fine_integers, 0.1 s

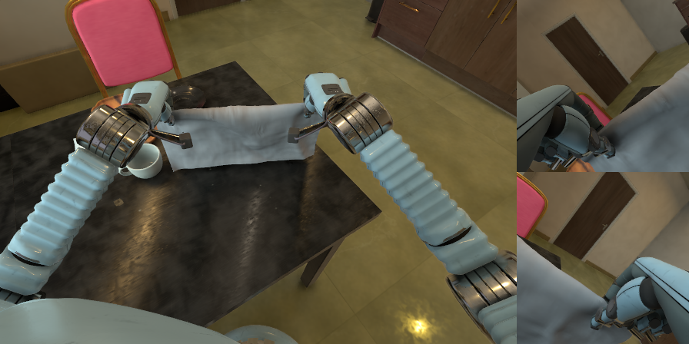R 606 22 952, 22 7 -97, 92 31 23, 0, tips 18 81 126, 18 96 125, 7 68 80, -10 65 58, -22 62 51. L 505 325 952, 21 7 -97, -92 -31 -22, 0, tips 18 -81 125, 19 -94 126, 6 -67 80, -10 -65 58, -22 -62 51. Head 14 54. Camera 110 18 1368, 57 14 -81, 24 -97 0
60606,2227,95218,17463,24302,2793,0,1845,8141,12574,1829,9556,12509,665,6830,7976,-957,6474,5762,-2200,6207,5069,50471,32527,95194,-23976,17230,-1965,0,1806,-8069,12550,1851,-9437,12582,636,-6723,8006,-954,-6500,5775,-2176,-6212,5122,2455,9415

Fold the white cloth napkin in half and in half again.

61793,2526,95628,17193,23921,3528,0,1832,9930,11759,2109,7863,12040,754,6721,7621,-973,6479,5790,-2128,6190,5090,51539,32887,95534,-23496,16891,-2455,0,1800,-9545,11856,2137,-7707,11949,729,-6620,7646,-972,-6481,5804,-2107,-6207,5156,2444,9407
